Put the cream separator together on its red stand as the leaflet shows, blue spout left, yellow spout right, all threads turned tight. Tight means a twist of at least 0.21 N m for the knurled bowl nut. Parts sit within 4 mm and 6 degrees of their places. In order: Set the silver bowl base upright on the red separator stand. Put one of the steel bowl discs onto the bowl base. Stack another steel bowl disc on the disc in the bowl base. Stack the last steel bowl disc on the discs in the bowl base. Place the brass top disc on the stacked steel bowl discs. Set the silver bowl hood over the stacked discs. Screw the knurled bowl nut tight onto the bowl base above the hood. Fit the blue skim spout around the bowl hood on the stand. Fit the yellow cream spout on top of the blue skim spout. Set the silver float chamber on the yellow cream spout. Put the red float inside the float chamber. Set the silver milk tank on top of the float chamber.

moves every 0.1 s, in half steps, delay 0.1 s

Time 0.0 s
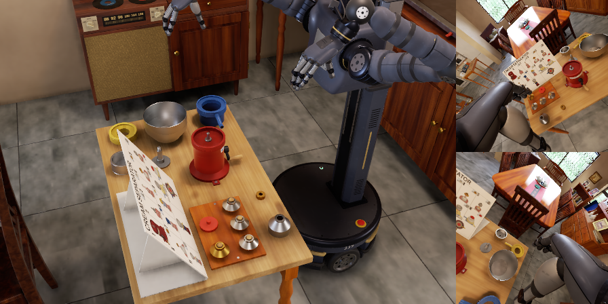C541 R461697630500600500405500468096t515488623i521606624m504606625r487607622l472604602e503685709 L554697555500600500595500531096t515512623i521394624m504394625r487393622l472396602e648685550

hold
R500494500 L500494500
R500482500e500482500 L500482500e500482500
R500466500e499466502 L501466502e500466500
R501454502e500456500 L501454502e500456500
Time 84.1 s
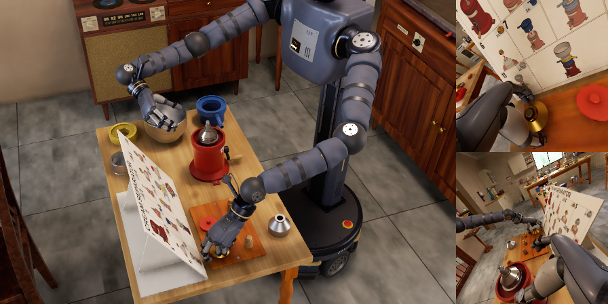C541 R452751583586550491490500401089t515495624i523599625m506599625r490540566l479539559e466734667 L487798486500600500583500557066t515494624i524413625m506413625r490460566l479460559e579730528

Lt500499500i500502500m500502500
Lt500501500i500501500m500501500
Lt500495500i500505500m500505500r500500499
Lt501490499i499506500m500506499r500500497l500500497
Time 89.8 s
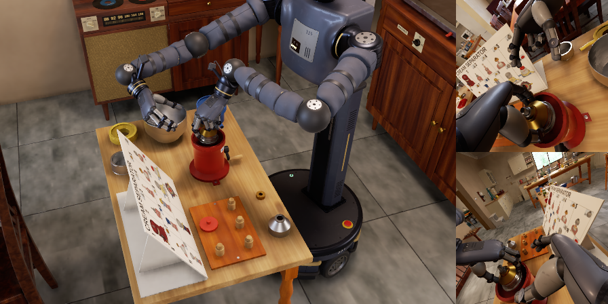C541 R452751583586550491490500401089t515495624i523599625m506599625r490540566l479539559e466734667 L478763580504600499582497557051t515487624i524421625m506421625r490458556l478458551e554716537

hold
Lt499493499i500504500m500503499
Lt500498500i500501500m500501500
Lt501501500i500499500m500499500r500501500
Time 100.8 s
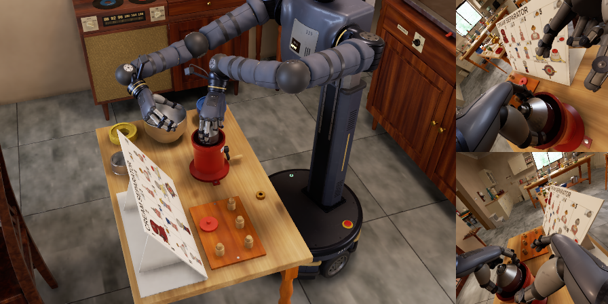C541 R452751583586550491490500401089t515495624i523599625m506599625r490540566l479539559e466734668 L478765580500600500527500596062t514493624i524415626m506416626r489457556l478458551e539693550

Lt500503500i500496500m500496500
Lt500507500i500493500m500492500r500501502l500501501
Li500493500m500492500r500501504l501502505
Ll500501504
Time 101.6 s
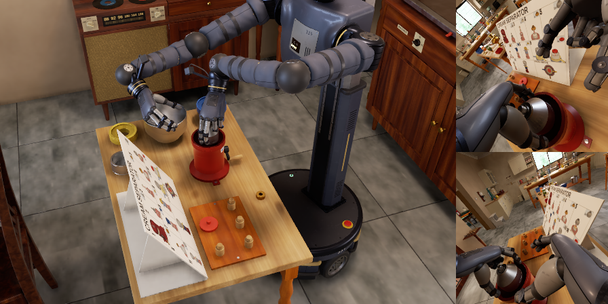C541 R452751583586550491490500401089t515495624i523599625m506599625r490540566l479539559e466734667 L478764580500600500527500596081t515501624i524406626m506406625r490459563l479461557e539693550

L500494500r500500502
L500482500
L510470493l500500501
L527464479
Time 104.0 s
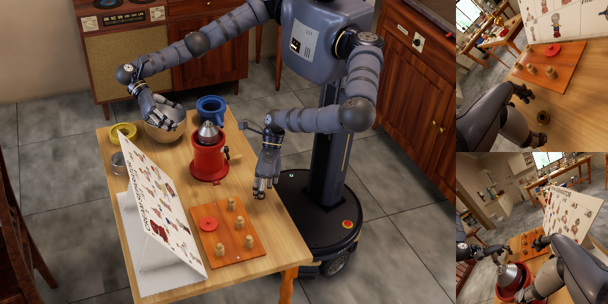C541 R452751583586550491490500401089t515495624i523599625m506599625r490540566l479539559e466734668 L521795545500600500527500596064t515492625i524413626m506414626r490459566l478461560e580706523

L500540500t500490500i500510500m500505500
L500528500i500510500m500505500
L500514500t500498500i500505500m500504500
L501504502t500501500i500502500m500502500
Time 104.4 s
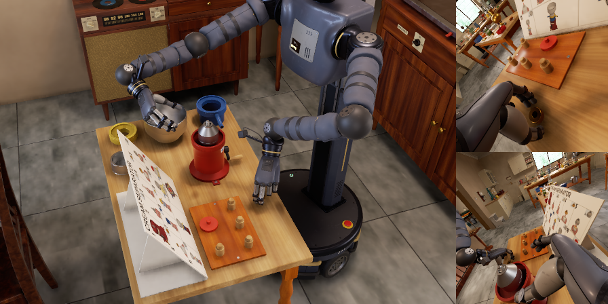C541 R452751583586550491490500401089t515495624i523599625m506599625r490540566l479539559e466734668 L521802545500600500527500596043t515482625i524424626m506423626r490459566l478461560e580712524

Lt500495499i499505499m500504499r500500499l501499499
Lt500487498i499508498m500506498r500500497l501500497
R502502499 Lt500489498i499508498l501500497
R512506498 L500502500t501486497i499509498m500507498r500500497l501500497
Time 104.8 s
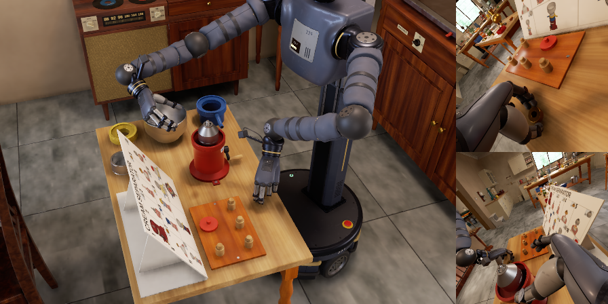C541 R452751583586550491490500401089t515495624i523599625m506599625r490540566l479539559e466734668 L521802545500600500527500596031t515475623i523430625m506429624r490459564l479461558e579713524

R525514499 Lt501489497i500507499m500507499r500500497l501499497
R543528497e505534530 Li500507499
R560538496e509544535 Lt501490498i499508499m500504500r500500497l500500498
R560536496e513546529 L500502500i499509499l500500498
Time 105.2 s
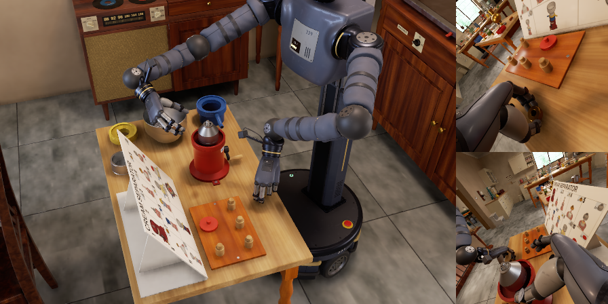C541 R459755582586550491490500401089t515495624i523599625m506599625r490540566l479539559e467739671 L521802545500600500527500596022t515471623i524433624m506434624r490459561l479460555e579713524

R551530495500500500500 Lt501489497i499509498m500504499r500499497l500500498
R546526494 Lt502487497i499510498m500505499l500499498
R542524493 L500500500r500499498
R534520496 L500490500
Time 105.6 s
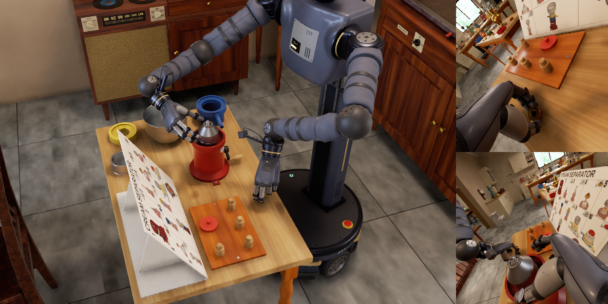C541 R471762581586550491490500400089t515495624i523599625m506599625r490540566l479539559e470747677 L521802545500600500527500596022t515471623i524434625m506435624r490459558l479460552e579713524

R527516498 L500474500r500499498l500499499
R515508500 L497448503
L492424507e505456496
Re502502499 L483408514e498446499
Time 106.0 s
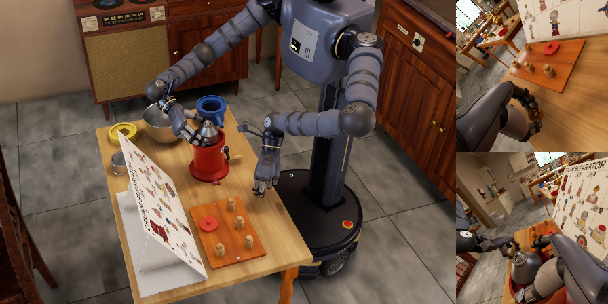C541 R476765580586550491490500401089t515495624i523599625m506599625r490540566l479539559e472751678 L520794545500600500527500596022t515471623i524434625m506435624r490458556l478459551e581710523

L474398523e490450503
L462400533e472450511
L453406539e457454517
L445412544e445454525
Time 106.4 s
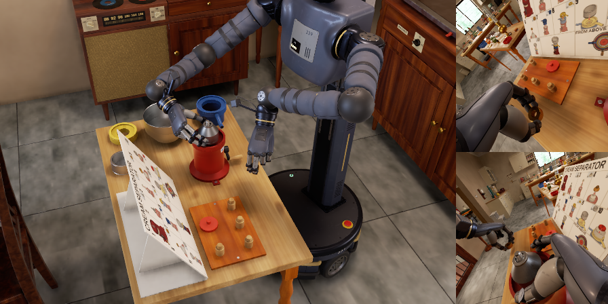C541 R476765580586550491490500401089t515495624i523599625m506599625r490540566l479539559e472751678 L513772551500600500527500596022t515471623i524434625m506435624r490458556l478459551e578698524

L438420550
L432430557t503486496i499510497m500505498r500499500
L428438560
L425448563e423470555
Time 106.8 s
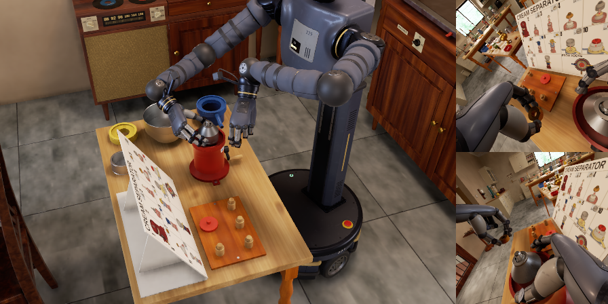C541 R476765580586550491490500401089t515495624i523599625m506599625r490540566l479539559e472751678 L499755563500600500527500596021t515471623i524434625m506436624r490457556l478459551e565690531

L424456565
L427468562
L437480553
L457494536
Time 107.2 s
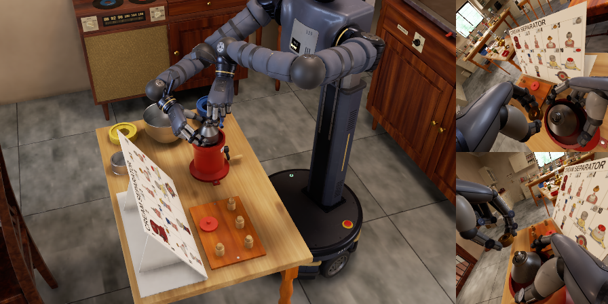C541 R475765581586550491490500401089t515495624i523599625m506599625r490540566l479539559e472751678 L483747576500600500527500596021t515471623i524434625m506436624r490457556l478459551e548685543

L477504520
L492504507
hold
L500500500
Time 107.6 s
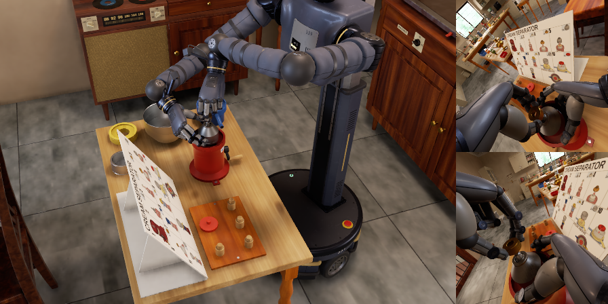C541 R476765580586550491490500401089t515495624i523599625m506599625r490540566l479539559e472751678 L478747580500600500527500596021t515471623i524434625m506436624r490457556l478459551e542686549

hold
hold
Lt504486496i498510497
Rt500509500i500490500m500491500 L502502501
Rt500512500i500486500m500487500 L501510504
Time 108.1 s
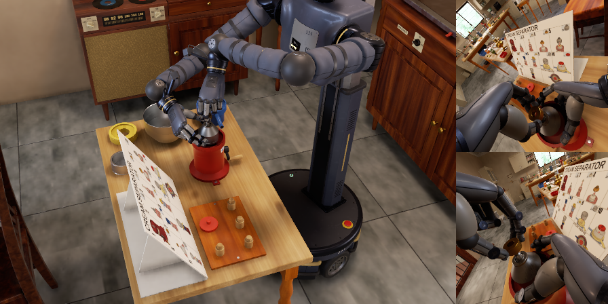C541 R476765580586550491490500401088t515495624i523598625m506599625r490540566l479539559e472751678 L478747580500600500527500596021t516471624i524434625m506436624r490457556l478459551e542686549

Rt500512500i500487500m500487500 L501514504
Rt500511500m500488500 L501510502
Rt500499500i500499500m500495500 L501506502
Rt500501500i500498500m500500501 L501504502
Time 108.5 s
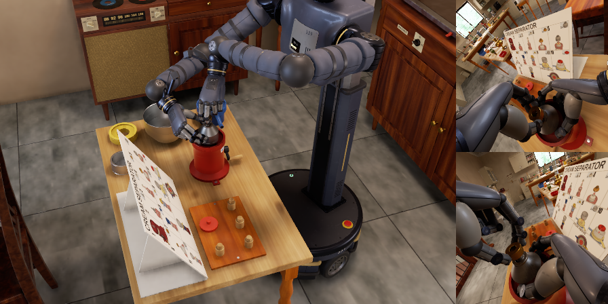C541 R476765580586550491490500401063t515507624i523586625m506584625r490540566l479539559e472751678 L478750581500600500527500596021t517471624i524434625m506436624r490457556l478459551e541687549

Rt500508500i500495500m500498500r500500499l500500499
Rt501516499i500492500m500495499r500500497l500500498 L499502496t501486496i498511497m500503499
R500504500t501519499i499490500m500492498l501500497
R500508500r500500497 L501506498
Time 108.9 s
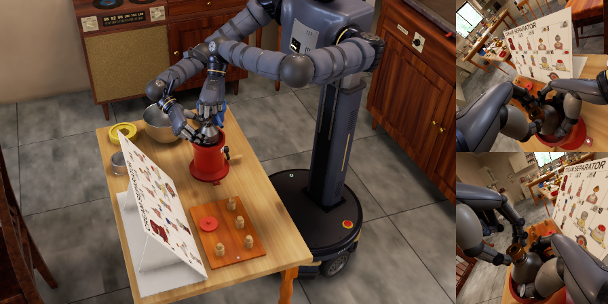C541 R476765580586550491490500401062t515508624i524585625m506584625r490540564l479539558e472751678 L478750581500600500527500596021t517471624i524434625m506437624r490457556l478459551e541688549

R500510500t501519499i499489500m500491499r500500497l501501497 L502508499
Rr500500497 L502512499
Rr500500497l500500498 L500514500
Rt499519498r500500497l500500498
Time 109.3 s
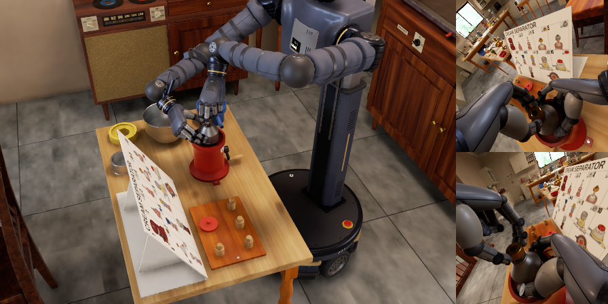C541 R475765580586550491490499401061t517508625i524585625m507583625r490540561l479540555e472751678 L478751581500600500527500596021t516471624i523434625m506436624r490457556l478459551e541688549

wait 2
Rt498519498r499501498l500501498
Lt502490498i499510498
Lt502492498i499509498m501502499
Rr500501499l500501499 L498500501500524500500t502493498i499508498e515488487
L498502499500568500500t502493499m500501500
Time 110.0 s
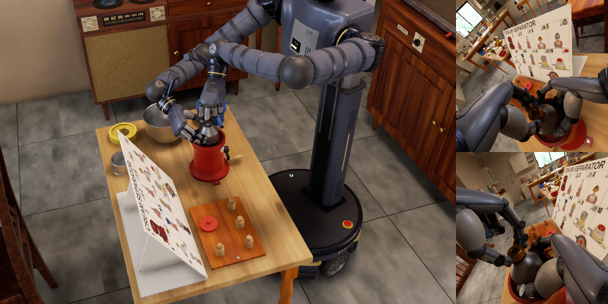C541 R475765580586550491490499401061t516507624i524584626m507583625r490541557l479541551e472751678 L478752581500600500527500596022t516471624i524434626m506436624r490457556l478459551e541689549

L500502500502598499500t502494499
Rr500502499 L500502500502606499500i499507498e575498437
L499502502500606500500
L499502502500602500500
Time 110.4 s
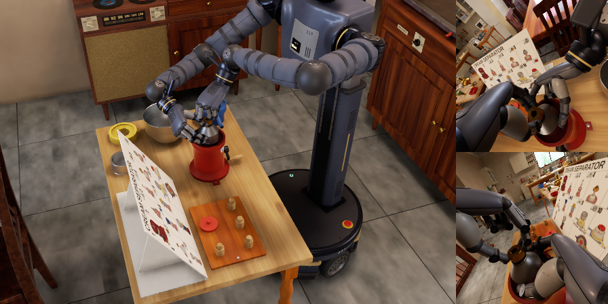C541 R475765580586550491490499401061t516507624i524584626m507583625r490542556l478541551e472751678 L478752580500600500579500561022t516472624i524434625m506435624r490457556l478459551e553687538

L499502502502596499500e558508463
L501502502502586501500t502494499e540498479
L501502504502576501500
L501502504500572500500
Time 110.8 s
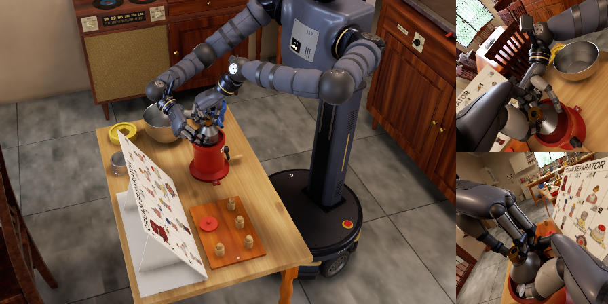C541 R475765580586550491490499401061t516507624i524584626m507582625r490543556l478541551e472751678 L478752580500600500600500493022t515472624i524434625m506435625r490457556l478459551e566688531

L499502504500572500500
L501502502502572499500e493534498
L501502502502574499500
Rt497520498i499491499 L501502504501580498500
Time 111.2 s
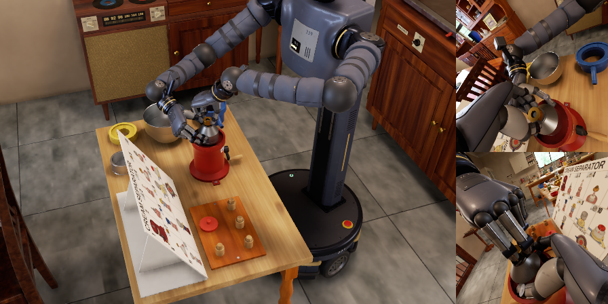C541 R475765580586550491490499401061t516507624i524584626m507582625r490543556l478541551e472751678 L478752580500600499581500442023t515472624i523434625m506435625r490457556l478459551e567694529

L501502502501586498500
L501502502500594500500e438534536
L501502502500604500500t503493498i499505499m501501499
L501502502500608500500e417510563
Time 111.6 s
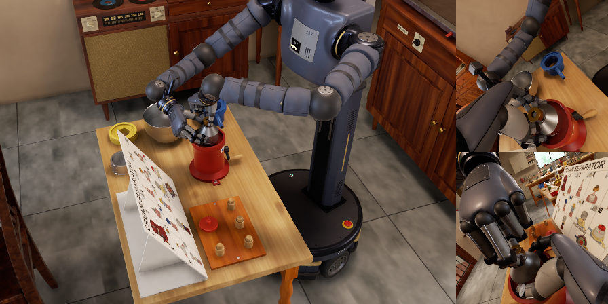C541 R475765580586550491490499401061t516507624i524584625m507583625r490543556l478541551e472751678 L478752580500600500529500404023t515472624i523434625m506436625r490457556l478459551e557703534

L502502501499608498500
L502500499499606498500
L502500499499600498500t501494499e433492581
L502500499498562499500
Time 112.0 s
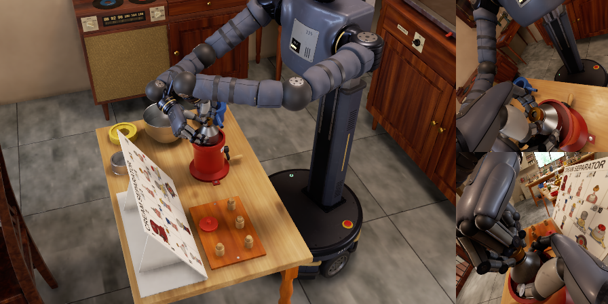C541 R475765580586550491490499401061t516507624i524584625m507583625r490543556l478541551e472751678 L478752581499600501451500413023t517473624i523434625m507436624r490457556l478459551e539705549

L502500499498522499500
Lt499492498
hold
Rt497523498i499488499m499490498 Lt500494499i500503499
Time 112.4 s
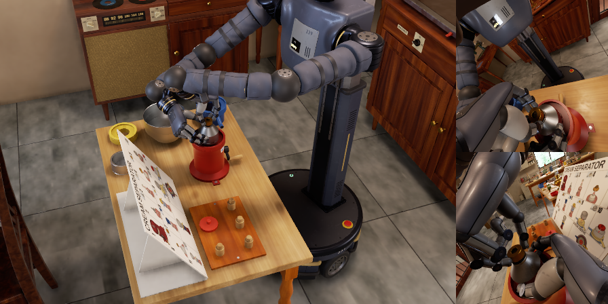C541 R475765580586550491490500401061t516507624i524584625m507583625r490543556l478541551e472751678 L478752581500600501428500430024t517474624i523435625m507436624r490457556l478459551e534704556

Rt498535494i498482498m499484496r500500501l500500501 Lt501498500i500501500m500501500
Rt498538493i498480498m499483496 L499502498500496500500t501501500i500499500m500499500
Rt499539492i498479497m499482496 L499502498500490500500t501502500i500498500m500498500
Rr500500499 L501502498500480500500t501502500i500498500m500497500
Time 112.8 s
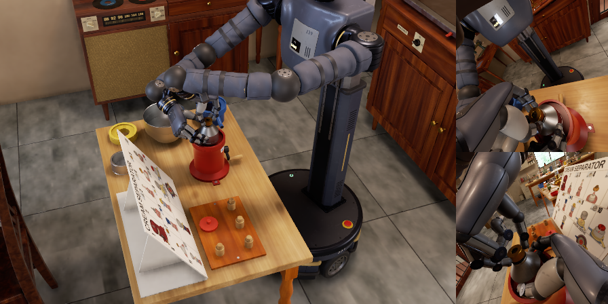C541 R475765580586550491490500401060t516508624i524584625m507582625r490543556l478542551e472751678 L478752581500600500429500429025t516475624i523434625m507435624r490457556l478459551e534704556

Rl500500499 L499500498500448500500m500498500e533502457
L500500500500414500500
Re501504502 L501500498500398500500e576500420
L501500498500396500500
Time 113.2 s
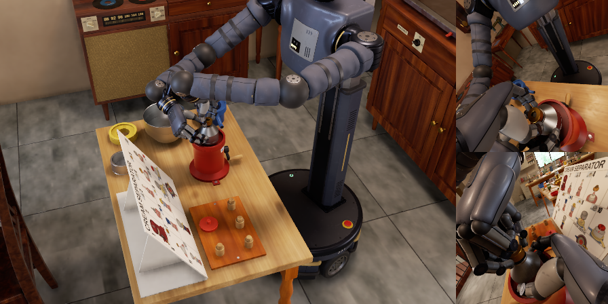C541 R475765580586550491490500401060t516508625i525584625m507582625r490543556l478542551e472751678 L478752581500600499461500408029t517477624i523432625m507433624r490457556l478459551e541705547

L500498500500396500500t499500500i500498500m500499500r500501502l500501502
L498498501501396502500m500499501r500500503l501502503e578474447
Re499498502 L498498501501402502500r500500503
L500498500502412501500t499500500m500499501r500500504l501502503
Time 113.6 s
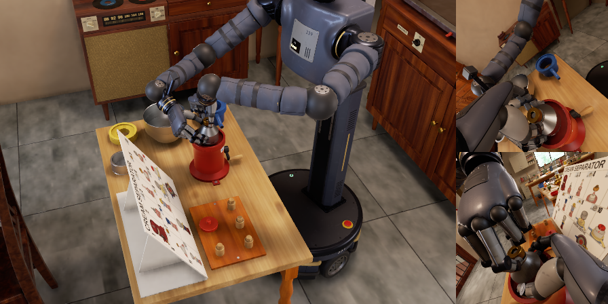C541 R475765580586550491490500401060t516508625i525584625m507582625r490543556l478542551e472752678 L478752581501600499539499408030t517477624i523431625m507432624r490458558l478460553e559702533

L500500500502420501500l500500505e534440489
L500502500500428500500m500499500r500503504l500499504
L498498501500434500500r500502503l500500503
L499500502500434500500i501500500r500502503l500500502e499456511
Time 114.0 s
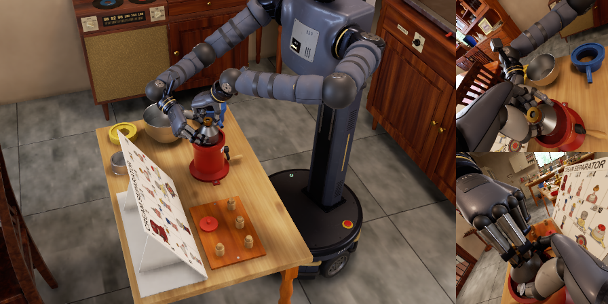C541 R475765580586550491490500401060t516508625i525584625m507582625r490543556l478542551e472751678 L478752581500600500585499448031t516477624i523430625m507431625r490458562l479461558e567689530

L500500500500432500500t499499500e492492507
L499500498500430500500r500500502e486518502
L498500499500424500500
L498500499500412500500
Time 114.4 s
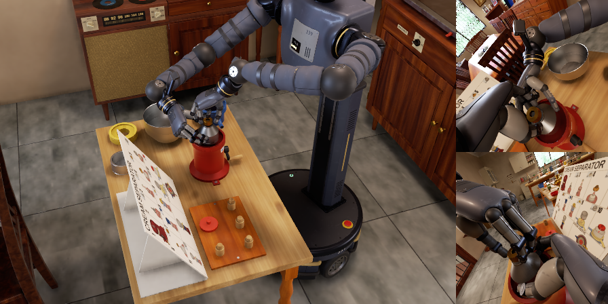C541 R475765580586550491490500401060t516508625i525584625m507582625r490543556l478542551e472751678 L478752581500600500600500496031t515476624i524431625m507430625r490460565l478461559e565686531

Rt498538492 L498500501500400500500
L496500501500396500500e424486559
L496500499498394499500
L499500498498394499500
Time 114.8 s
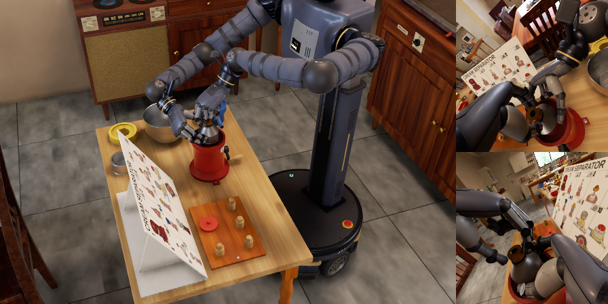C541 R475765580586550491490500401060t516508625i525584625m507582625r490543556l478542551e472751678 L478752581500600501577500563031t515476624i524431625m507430625r490460566l478461560e553684540

L500502500499412498500e444506555
L500502500499452498500
hold
hold
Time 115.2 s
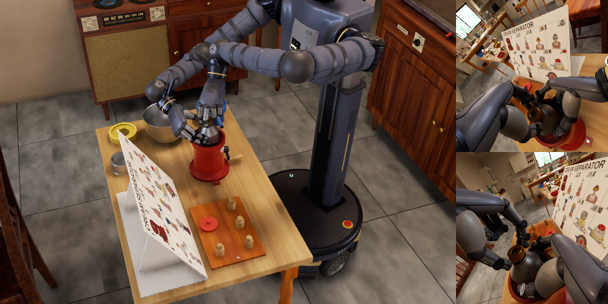C541 R475765580586550491490500401060t516508625i525584625m507582625r490543556l478542551e472751678 L478752581499600500527500596031t515476624i524431625m507430625r490460566l478461560e541685550

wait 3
L498502501
hold
hold
L498502499t500497500i500502500m500502500
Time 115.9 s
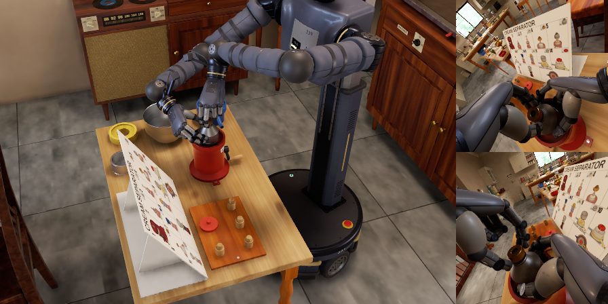C541 R475765580586550491490500401060t516508625i525584625m507582625r490543556l478542551e472751678 L478752581500600500527500596031t515476624i524431625m507430625r490460566l478461560e541685551

L496502499t500495500i500505500m500505500
Lt500495500
L499500498500508500500t500495500i500505500m500505500
L499500498502544499500t500497499i499501499m499501499
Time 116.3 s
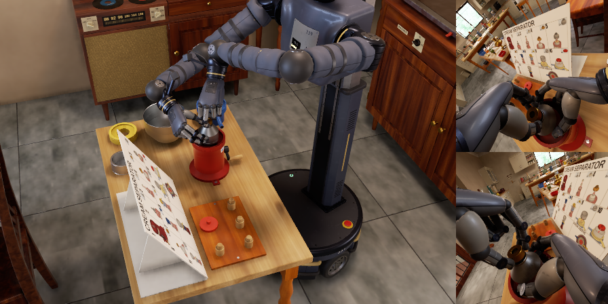C541 R475765580586550491490500401060t516508625i525584625m507582625r490543556l478542551e472751678 L477752581500600500528500596024t515473625i524435625m507433625r490460566l478461560e541685551

L499502498502584499500t501493498i499502499m499503499r500500498l501500498e553490448
L499502498500604500500t500491497i499502499r500500497
Rt498537492i498480497m500483496 L502500499501606502500t500490498i500503500m500503499l501500497
L500500500502604501500t499491498r500500497e575510444
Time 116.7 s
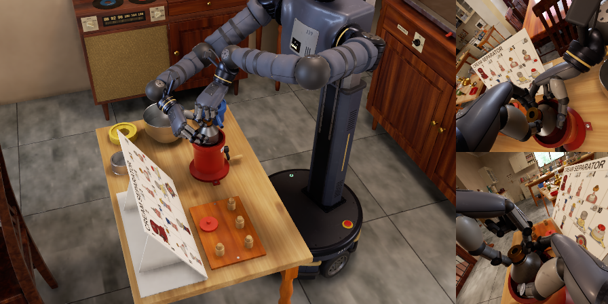C541 R475765580586550491490500401060t516508625i524584625m507582625r490543556l478542551e472751678 L477753581501600500573500569023t516472624i523435625m506434625r490460564l479461558e550684542

L499500498502600501500m500504499r500500497l500500497
L498500499501588502500t498492498e549502470
L497500497501576502500r500500497l500500498
Rt498536493i498481498m499484497 L497500497502570499500l500499498
